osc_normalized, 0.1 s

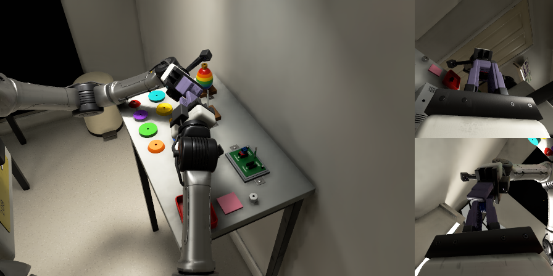R 518 38 200, 31 95 2, -67 23 -70, 12. L 535 66 207, -2 -96 27, -67 22 71, 19. Base. Camera 299 -545 684, 30 65 -70, 91 -42 -1

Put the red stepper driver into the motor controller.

[-0.001, 0.003, -0.001, 0.000, 0.000, 0.000, 1.00, 0.000, 0.000, 0.000, 0.000, 0.000, 0.000, 0.29, 0.000, 0.000, 0.000]
